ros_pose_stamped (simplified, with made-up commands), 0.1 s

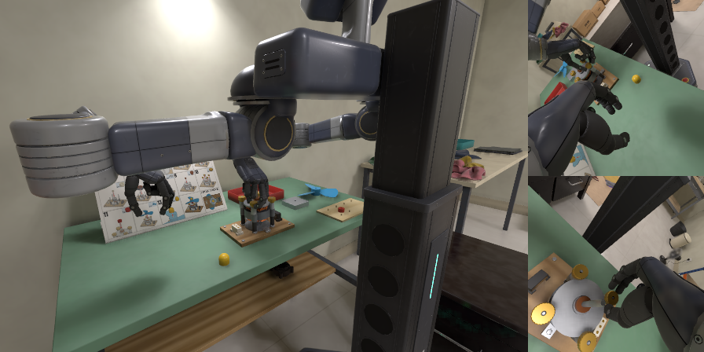R 282 102 115, 10 6 -99, -99 -10 -10, 23, tips 15 28 125, 24 66 125, 7 66 125, -10 40 65, -22 39 59. L 320 385 152, 1 0 -100, 35 94 0, 40, tips 15 -19 124, 24 -74 125, 7 -74 125, -10 -40 66, -22 -39 59. Base. Camera -312 503 388, 78 -58 -26, -60 -80 -2
right_pose: {position: {x: 0.2821, y: 0.1022, z: 0.1151}, orientation: {x: -0.743, y: 0.667, z: -0.015, w: 0.056}}
right_gripper: {position: 0.0233}
right_thumb: {thumb_x: 0.0146, thumb_y: 0.0276, thumb_z: 0.1245}
right_index: {index_x: 0.0239, index_y: 0.0661, index_z: 0.1253}
right_middle: {middle_x: 0.0065, middle_y: 0.0659, middle_z: 0.1249}
right_ring: {ring_x: -0.0096, ring_y: 0.0402, ring_z: 0.0650}
right_little: {little_x: -0.0215, little_y: 0.0391, little_z: 0.0591}
left_pose: {position: {x: 0.3204, y: 0.3854, z: 0.1523}, orientation: {x: 0.178, y: 0.984, z: 0.001, w: 0.003}}
left_gripper: {position: 0.0399}
left_thumb: {thumb_x: 0.0152, thumb_y: -0.0194, thumb_z: 0.1243}
left_index: {index_x: 0.0239, index_y: -0.0744, index_z: 0.1253}
left_middle: {middle_x: 0.0065, middle_y: -0.0742, middle_z: 0.1252}
left_ring: {ring_x: -0.0103, ring_y: -0.0403, ring_z: 0.0657}
left_little: {little_x: -0.0218, little_y: -0.0388, little_z: 0.0591}
base: {forward: 0.0000, left: 0.0000, turn_left: 0.000}

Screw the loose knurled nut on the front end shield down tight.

right_pose: {position: {x: 0.2819, y: 0.1023, z: 0.1151}, orientation: {x: -0.743, y: 0.667, z: -0.015, w: 0.056}}
right_gripper: {position: 0.0208}
right_thumb: {thumb_x: 0.0147, thumb_y: 0.0279, thumb_z: 0.1247}
right_index: {index_x: 0.0239, index_y: 0.0621, index_z: 0.1253}
right_middle: {middle_x: 0.0065, middle_y: 0.0629, middle_z: 0.1249}
right_ring: {ring_x: -0.0097, ring_y: 0.0402, ring_z: 0.0660}
right_little: {little_x: -0.0214, little_y: 0.0395, little_z: 0.0590}
left_pose: {position: {x: 0.3204, y: 0.3856, z: 0.1523}, orientation: {x: 0.178, y: 0.984, z: 0.001, w: 0.003}}
left_thumb: {thumb_x: 0.0154, thumb_y: -0.0192, thumb_z: 0.1244}
left_index: {index_x: 0.0238, index_y: -0.0745, index_z: 0.1253}
left_middle: {middle_x: 0.0068, middle_y: -0.0746, middle_z: 0.1252}
left_ring: {ring_x: -0.0103, ring_y: -0.0402, ring_z: 0.0656}
left_little: {little_x: -0.0215, little_y: -0.0388, little_z: 0.0592}
